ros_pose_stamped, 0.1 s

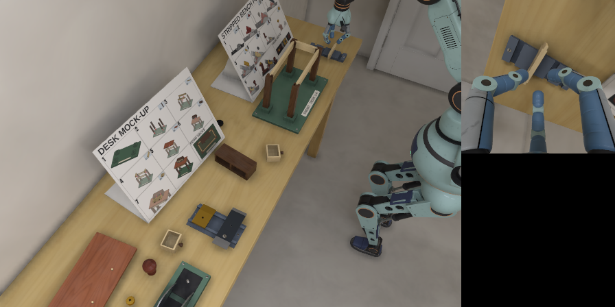R 498 -220 85, 0 0 -100, 100 -1 0, 31, tips 0 -24 147, 20 12 147, -20 12 147. Base. Camera 224 1213 1167, 28 -53 -80, -88 -47 1
pose: {position: {x: 0.4980, y: -0.2205, z: 0.0846}, orientation: {x: -0.710, y: -0.704, z: 0.002, w: 0.001}}
gripper: {position: 0.0313}
thumb: {thumb_x: 0.0000, thumb_y: -0.0238, thumb_z: 0.1468}
index: {index_x: 0.0205, index_y: 0.0117, index_z: 0.1467}
middle: {middle_x: -0.0204, middle_y: 0.0118, middle_z: 0.1467}
base: {forward: 0.0000, left: 0.0000, turn_left: 0.000}

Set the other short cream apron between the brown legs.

pose: {position: {x: 0.4970, y: -0.2209, z: 0.0729}, orientation: {x: -0.710, y: -0.704, z: 0.002, w: 0.001}}
gripper: {position: 0.0314}
thumb: {thumb_x: 0.0000, thumb_y: -0.0235, thumb_z: 0.1469}
index: {index_x: 0.0207, index_y: 0.0120, index_z: 0.1469}
middle: {middle_x: -0.0206, middle_y: 0.0120, middle_z: 0.1468}
base: {forward: 0.0001, left: 0.0001, turn_left: 0.000}
